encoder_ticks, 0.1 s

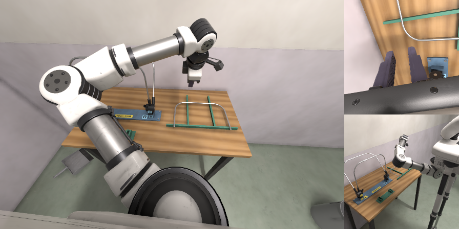R joints -57 110 70 115 84 89 25, 720 -37 239, 39 2 -92, -92 -3 -39, 22. Torso joints 561. Base. Camera 247 7 549, 65 6 -76, 9 -100 0
1399,3300,2841,3361,3005,3062,2337,22,561,0,0,2048

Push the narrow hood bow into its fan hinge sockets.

1459,3280,2916,3351,3056,3024,2300,22,561,0,0,2048
